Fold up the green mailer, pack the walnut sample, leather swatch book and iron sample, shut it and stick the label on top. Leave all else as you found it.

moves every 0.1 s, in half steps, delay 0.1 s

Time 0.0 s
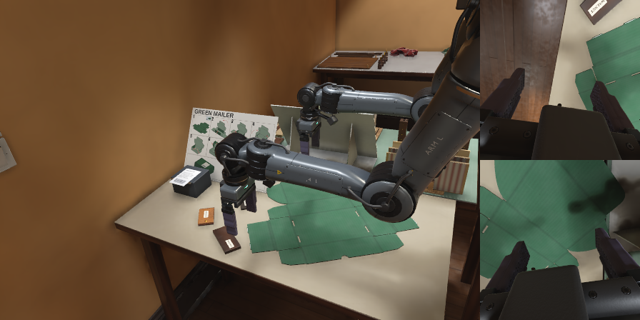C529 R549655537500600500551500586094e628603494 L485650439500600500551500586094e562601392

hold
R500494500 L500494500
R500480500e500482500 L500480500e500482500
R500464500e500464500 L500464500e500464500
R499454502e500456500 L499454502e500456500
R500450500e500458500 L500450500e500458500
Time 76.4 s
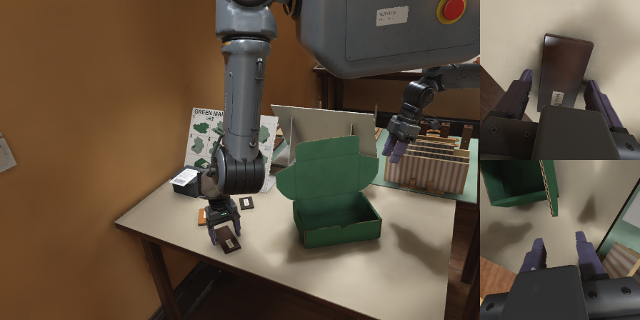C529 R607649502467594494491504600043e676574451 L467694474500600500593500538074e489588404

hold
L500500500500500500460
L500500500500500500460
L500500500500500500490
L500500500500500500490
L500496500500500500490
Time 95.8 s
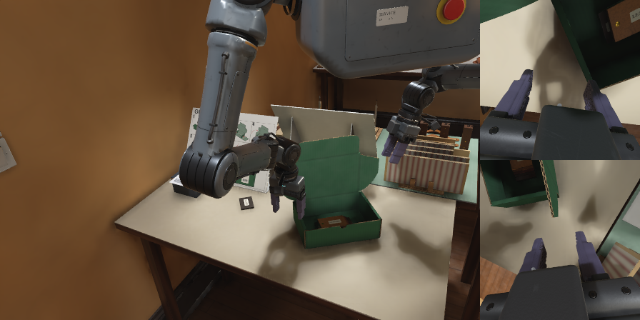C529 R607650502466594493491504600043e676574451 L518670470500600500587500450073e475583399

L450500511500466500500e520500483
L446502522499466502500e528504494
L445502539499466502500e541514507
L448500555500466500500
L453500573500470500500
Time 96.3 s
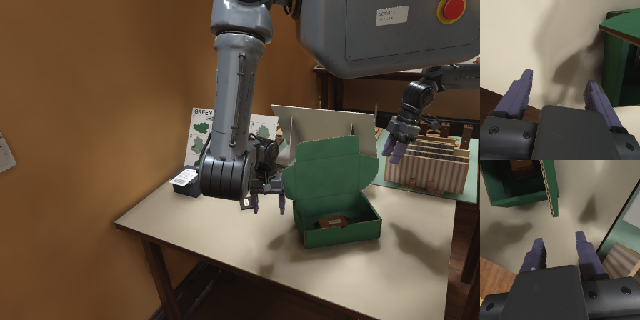C529 R607650502467594493491504600043e676574451 L503670476500600500598500481073e484584395

L457500586500476500500
L462500595500480500500
L463500596501480503500
L463498596501480503500
L465498592500482500500
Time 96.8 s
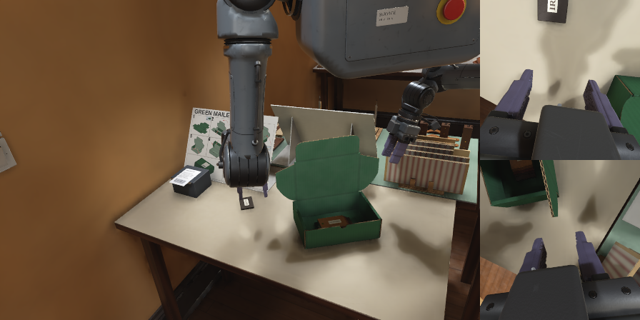C529 R607650502467594494491503600043e676574451 L492671501500600500600500504073e493591414

L472500575500486500500
L480500555500490500500
L488500528502494501500
L496498509
hold
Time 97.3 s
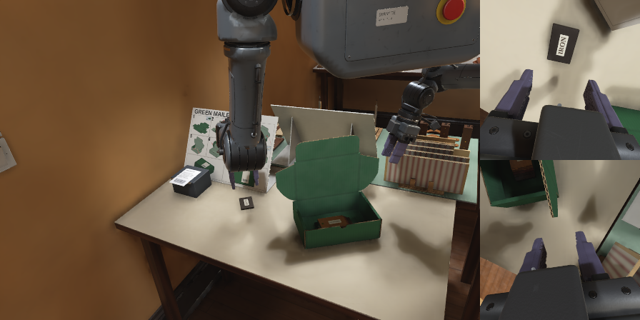C529 R607650502467594494491503600043e676574451 L486670516500600500599500514073e492591431

L500500500500500500500
hold
L501504503
L499520506
L497540514500502500497
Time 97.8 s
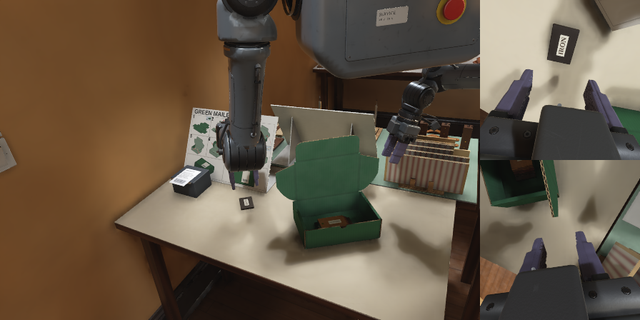C529 R607650502467594494491504600043e676574451 L486671516500600500599500514073e492591432

L496564522500504500500
L496576527500506500500
L495568524
L497550519502502501500
L498526508502502501500
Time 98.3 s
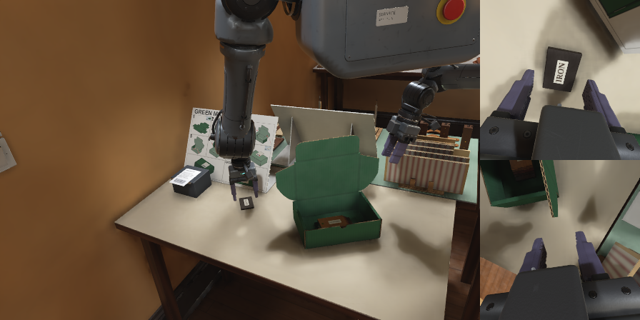C529 R607650502467594494491503600043e676574451 L485689522500600499599500510070e487588444

hold
L498500499500500500497
L500500500500500500497
hold
hold
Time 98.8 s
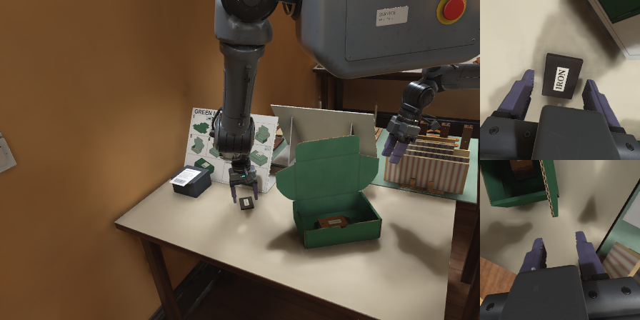C529 R607650502467594494491504600043e676574451 L484691523500600500600500510067e487588448

hold
hold
L500516500
L500530500500500500460
L500522500500500500460
L500506500500500500460
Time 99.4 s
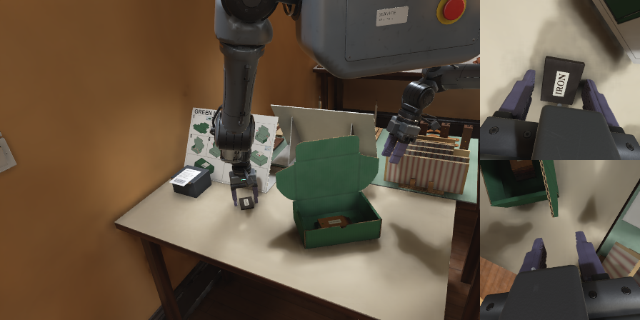C529 R607650502467594494491504600043e676574451 L484695523500600500600500510067e487587450

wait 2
L500500500500500500460
L500500500500500500490
L500500500500500500490
L500500500500500500490
hold
L500496500
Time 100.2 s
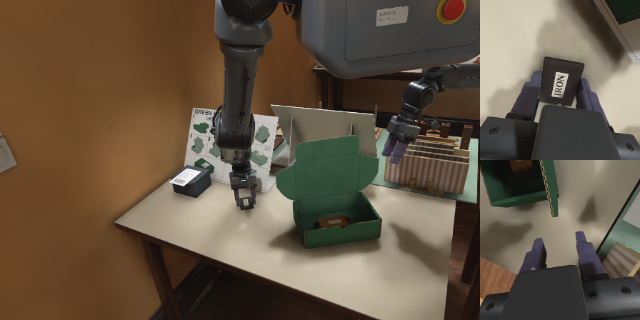C529 R607650502467594494491504600043e676574451 L484695523500600500600500510050e487587451

L500474500
L499448502
L501420498
L504406491500502500500
L513416464500506500500
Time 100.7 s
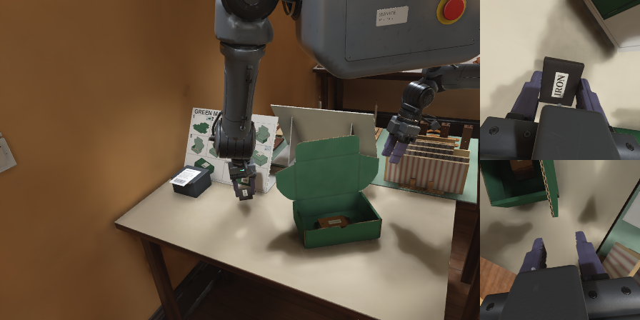C529 R607650502466594493491504600043e676574451 L485681522500600500600500509049e487589443

L523434436498512499500
L530462412498516499500
L533486402500516500500
L535498399500518500500
L537500400498518499500e488486411
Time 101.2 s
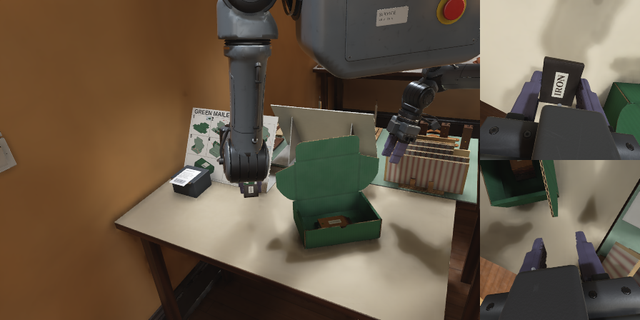C529 R607650502466594493491504599043e676574451 L492669502500600500600500497049e493591420

L537500402498518499500e477480415
L537500404500520500500e469474420
L546502411500526500500
L556500427498532499500
L558498451498536499500
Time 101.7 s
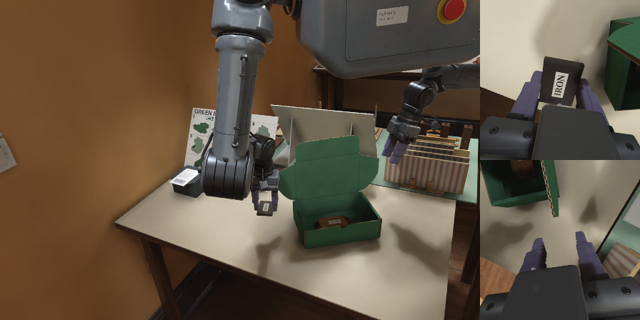C529 R607650502466594493491504599043e676574451 L506669474499600500596501472049e482584395

L558500469501536498500
L557500484501536498500
L555500492500538500500
L555500503500538500500
L555498507498536499500
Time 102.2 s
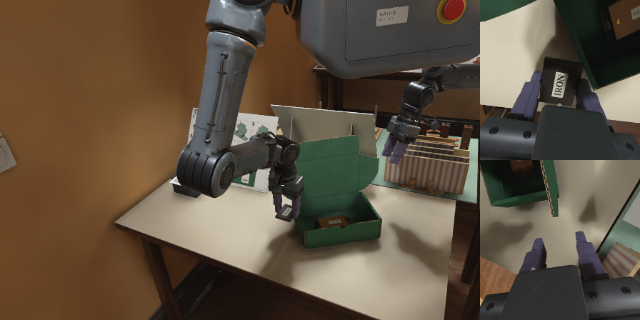C529 R607650502467594494491504600043e676574451 L520669469500600500582501443049e474583399

L555498510498536499500
L556498512500536500500
L552498512500536500500
L553498511500536500500
L555500512500536500500
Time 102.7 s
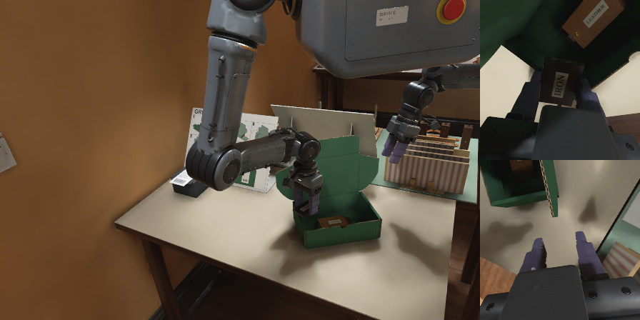C529 R607650502467594494491504600043e676574451 L535669472500600500557500418049e477587411

L556498512500538500500
L554498513500536500500
L555500512501536498500
L555504512501536498500
L551512510498534499500
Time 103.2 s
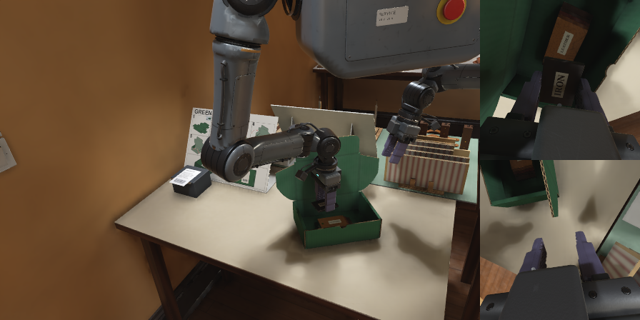C529 R607650502467594494491504600043e676574451 L550669476500600501525501403049e483590423

L537542507498524499500
L520568505500512500500
L504568502
L500554500
L498538499
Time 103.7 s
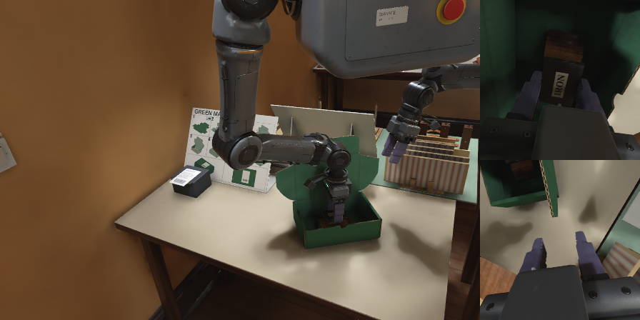C529 R607650502467594494491503600043e676574451 L557684477500600500509500400049e488590437

L499524502500500500514
hold
L500500500
L498500499
hold
